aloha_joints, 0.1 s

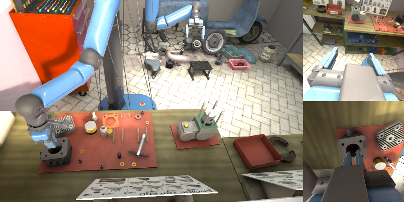R joints 87 34 66 0 -100 57, 108 -766 123, 0 0 -100, -59 81 0, 16. L joints 30 -6 126 63 -111 -68, 408 189 249, 33 -77 -54, -92 -39 0, 94. Torso joints 746. Base. Camera 587 -961 803, -24 65 -72, 90 43 8
[0.522, -0.105, 2.193, 1.101, -1.934, -1.179, 1.00, 1.520, 0.586, 1.157, -0.001, -1.739, 0.987, 0.17, 0.746, 0.000, 0.000, 0.000]

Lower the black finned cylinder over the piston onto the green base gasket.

[0.522, -0.105, 2.193, 1.101, -1.934, -1.179, 1.00, 1.519, 0.584, 1.148, 0.000, -1.728, 0.988, 0.17, 0.746, 0.000, 0.000, 0.000]
